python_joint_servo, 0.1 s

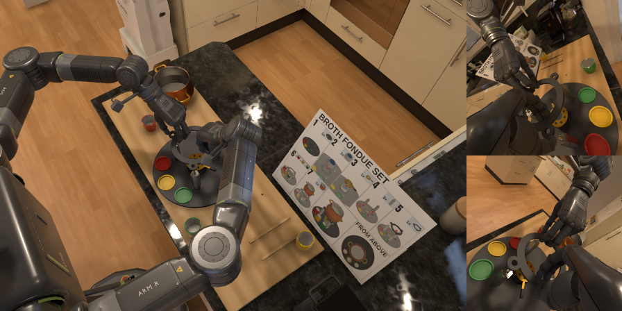R joints 92 6 -95 57 128 -64 -61, 513 93 166, -1 5 -100, -20 98 5, 12, tips 14 33 124, 23 58 125, 6 62 125, -10 43 56, -22 41 51. L joints 79 62 -76 106 100 -58 -22, 455 208 166, 2 -3 -100, -47 88 -4, 31, tips 16 -24 124, 24 -70 126, 7 -70 125, -10 -43 56, -22 -42 51. Torso joints 391. Base. Camera 244 -437 1074, 30 45 -84, 84 -55 0
right.servo_j([1.607, 0.107, -1.660, 0.986, 2.237, -1.112, -1.057])
right.gripper.move(0.012)
right.move_thumb(0.014, 0.033, 0.124)
right.move_index(0.023, 0.058, 0.125)
right.move_middle(0.006, 0.062, 0.125)
right.move_ring(-0.010, 0.043, 0.056)
right.move_little(-0.022, 0.041, 0.051)
left.servo_j([1.378, 1.078, -1.334, 1.846, 1.742, -1.015, -0.392])
left.gripper.move(0.031)
left.move_thumb(0.016, -0.024, 0.124)
left.move_index(0.024, -0.070, 0.126)
left.move_middle(0.007, -0.070, 0.125)
left.move_ring(-0.010, -0.043, 0.056)
left.move_little(-0.022, -0.042, 0.051)
torso.move(0.391)
base.move(0.000, 0.000, 0.000)

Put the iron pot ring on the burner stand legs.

right.servo_j([1.569, 0.080, -1.662, 0.951, 2.224, -1.097, -1.083])
right.gripper.move(0.000)
right.move_thumb(0.016, 0.046, 0.121)
right.move_index(0.023, 0.054, 0.123)
right.move_middle(0.006, 0.054, 0.122)
right.move_ring(-0.011, 0.043, 0.056)
right.move_little(-0.021, 0.041, 0.051)
left.servo_j([1.351, 1.090, -1.359, 1.837, 1.736, -0.983, -0.423])
left.gripper.move(0.016)
left.move_thumb(0.016, -0.036, 0.121)
left.move_index(0.023, -0.064, 0.124)
left.move_middle(0.006, -0.064, 0.124)
left.move_ring(-0.010, -0.043, 0.055)
torso.move(0.394)
